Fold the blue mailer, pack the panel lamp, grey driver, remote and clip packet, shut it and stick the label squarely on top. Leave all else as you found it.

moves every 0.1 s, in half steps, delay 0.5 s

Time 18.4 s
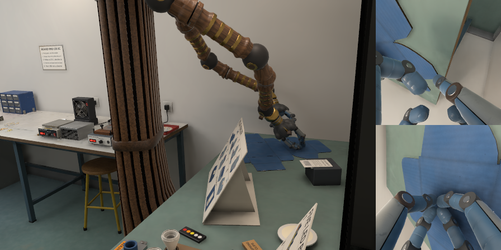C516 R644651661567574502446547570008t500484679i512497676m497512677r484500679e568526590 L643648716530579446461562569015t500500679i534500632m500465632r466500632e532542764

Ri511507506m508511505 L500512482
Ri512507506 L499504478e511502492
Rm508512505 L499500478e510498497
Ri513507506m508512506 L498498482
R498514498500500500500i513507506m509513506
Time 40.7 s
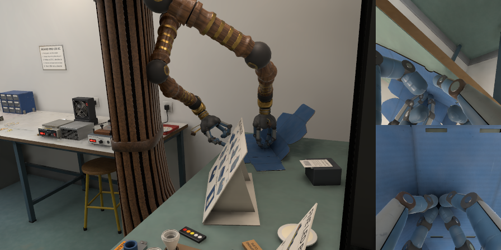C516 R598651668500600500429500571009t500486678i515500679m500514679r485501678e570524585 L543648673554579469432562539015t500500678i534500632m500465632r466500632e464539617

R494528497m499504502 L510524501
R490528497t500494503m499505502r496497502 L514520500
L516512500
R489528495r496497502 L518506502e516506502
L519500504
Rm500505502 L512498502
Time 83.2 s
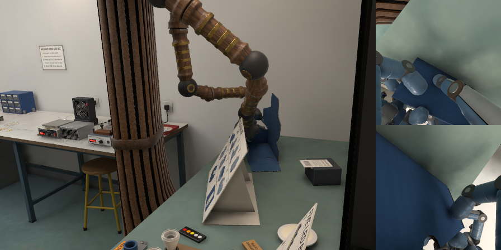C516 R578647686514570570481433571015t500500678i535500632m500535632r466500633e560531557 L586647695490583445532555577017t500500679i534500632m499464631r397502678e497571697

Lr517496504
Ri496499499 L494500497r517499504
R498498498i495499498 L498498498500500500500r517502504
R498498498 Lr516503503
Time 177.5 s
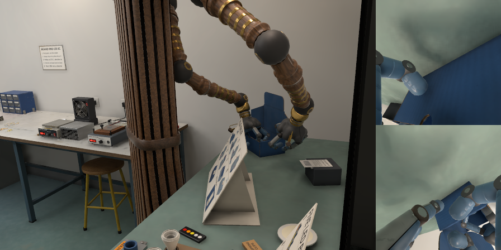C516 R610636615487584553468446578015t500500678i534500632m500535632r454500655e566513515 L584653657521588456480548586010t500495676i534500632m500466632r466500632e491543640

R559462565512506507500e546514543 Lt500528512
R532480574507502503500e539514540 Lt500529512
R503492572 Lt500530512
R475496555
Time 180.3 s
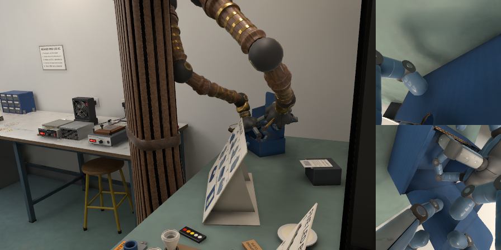C516 R606617648504562578504422562016t500499679i534500632m500535632r466500632e561519516 L584653657521587456480548586013t500499676i534500632m500466632r466500632e491543640

R489498421477486500500e530428466 L495508507t500524511
R470496425470486500500e540412468 L495486507t500523511
R464496435469488497500t500499501e546408474 L496462505
R461498445471488491500e545416483 L495436502501500496500t500521508e493472467
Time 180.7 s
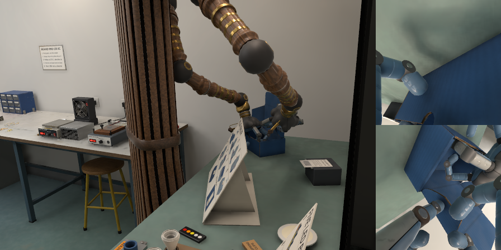C516 R609618638504562578503422562014t500501678i534500632m500535632r466500632e553520513 L584652657521587456480548585013t500499677i534500632m500466632r466500632e491543640

R462500452473486486500 L495418502499500491500t500506502e500454453
R463500461477488481500 L492414505498500489500t500489496e522434442
R464500470480490480500e454502481 L485418512496502488500t500483494e539422440
R466500472481492478500 L469428525497502486500t500486495e529432451
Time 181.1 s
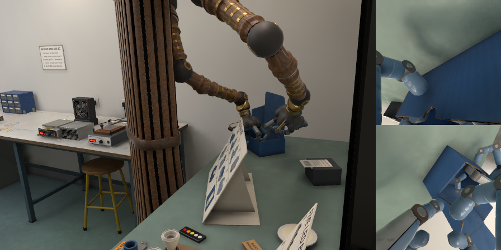C516 R609618622496573568496432573015t500500678i534500632m500535632r466500632e558506507 L583651657520588456480547586018t500504680i534500632m500466632r466500632e490542639

R469500476481494476500 L455440541500500483500t500489495e518444462
R481500489487498484500 L442458553502500484500e517460477
R492500499494500493500 L438474564501502485500e515482493
L447486574502502490500e500518513
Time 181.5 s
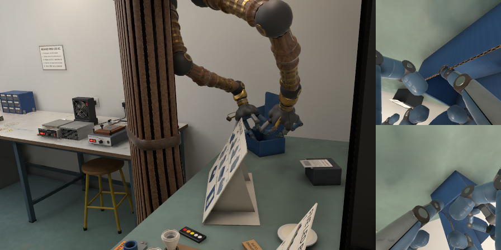C516 R601619610499585552483449584015t500500679i534500632m500535632r466500632e564492503 L583635658525586456482549585033t500519686i534500632m500466632r466500632e491532629

L454494579e491538524
L455496581501500498500
L459496583503498497500
L460498583
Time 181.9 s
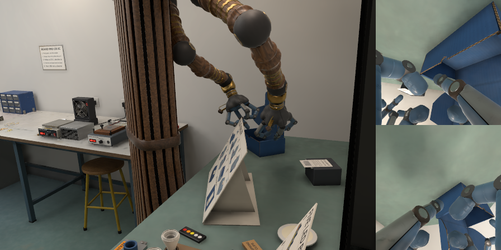C516 R596619604510590541473463589015t500500679i534500632m500535632r466500632e547498499 L574622666535583456488551585016t500502679i534500632m500466632r466500632e495520621

L466498579504500500500e481554544
L479500550e483536528
L494500517
hold
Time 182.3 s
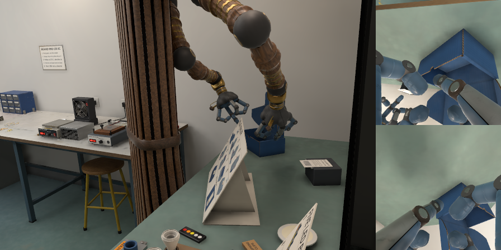C516 R596619605511591541473463589015t500500679i534500632m500535632r466500632e547498500 L563620685539581457491550586015t500501679i534500632m500466632r466500632e494527625

hold
hold
R497498501
L495498502
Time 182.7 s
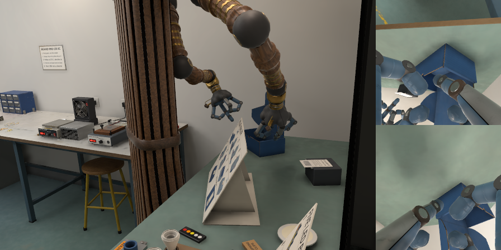C516 R595619605511591541473463589015t500500679i534500632m500535632r466500632e547499499 L557619698540582459491547588015t500501679i534500632m500466632r466500632e491537634

L493498502
hold
hold
hold
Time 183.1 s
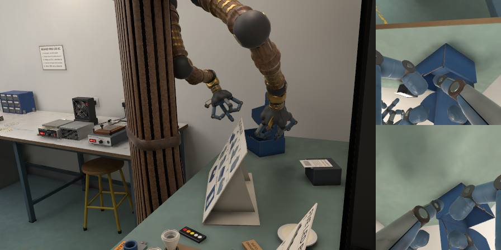C516 R596619604511591541473463589015t500500679i534500632m500535632r466500632e547498499 L558619698540582460491547588015t500501679i534500632m500466632r466500632e491537634

Rt500495502i501500505m500501505r499500504
Rt500473509i511500525m500511525r489500524
Rt500434511i540500544m500539544r460500544
Rt500409501i559500540m500559540r440500540
Rt500424492i558500522m500557522r442500522
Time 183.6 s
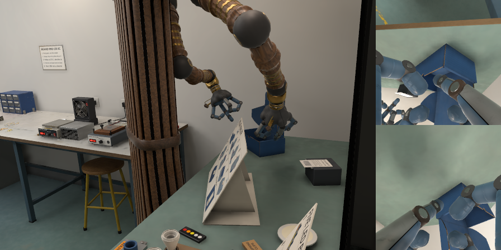C516 R596619605511591541473463589015t500500679i534500632m500535632r466500632e547498499 L557619698540582460491547588015t500501679i534500632m500466632r466500632e491537634

hold
Rt500481493
Ri509501498m500509498r491500498
hold
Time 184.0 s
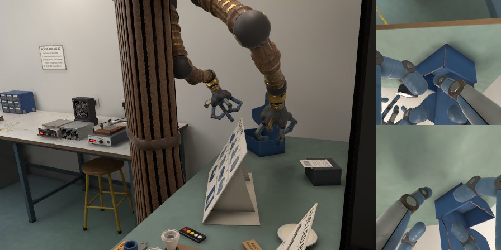C516 R596619605511591541473463589083t500454691i557499668m500557668r443500668e547498499 L557619698540582460491547588015t500501679i534500632m500466632r466500632e491537634

hold
hold
R500498504 L499500504500498500500 B499500499
R503498510500498500500 L499500508 B498499497
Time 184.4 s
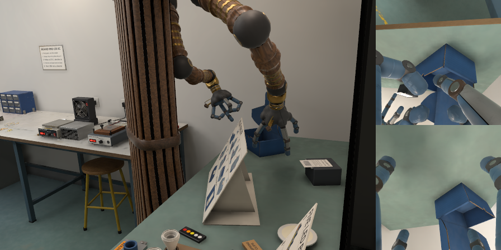C516 R596619605511591541473463589191t500393680i605499680m500604680r396500680e547498499 L557619698540582460491547588015t500501679i534500632m500466632r466500632e491537634

R505498515 L500498511500498500500 B496499495
R510498519500496500500 L501498515500498500500 B495498493
R515498524 L501498522500496500500 B493498491
R519498530500496500500 L501500526500494500500 B491498489
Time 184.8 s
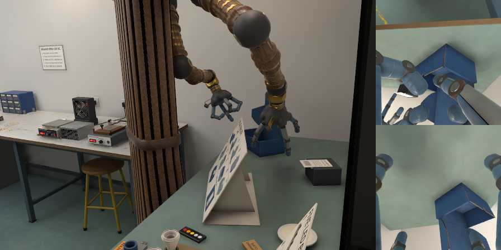C516 R596619605511591541473463589195t500391679i610500679m500609679r390500679e547498499 L557619698540582460491547588015t500501679i534500632m500466632r466500632e491537634

R521498537500494500500 L503500528500494500500e517508512 B490497488
R522498541501494498500 L504498531499494497500e520508515 B489497486
R527498545501494498500 L506498533499494497500e518510516 B488497484
R529498547500494500500 L505500537500494500500e517514520 B486496483
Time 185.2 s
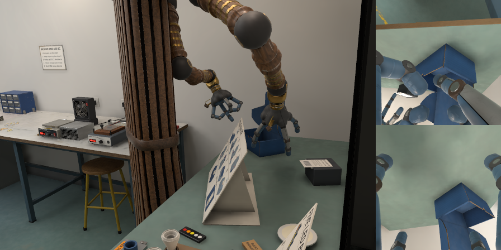C516 R596619605510591541473463589195t500391679i610500679m500609679r390500679e547499499 L557619698539583460491547588015t500501679i534500632m500466632r466500632e490538633

R529498550500492500500 L506500542500492500500e517514520 B486495482
R531498552501492498500 L507500540500492500500e517514520 B485496481
R533498553501492498500 L507500541500492500500e519514522 B485496480
R534498554500492500500 L507500545500492500500e519514523 B484496480
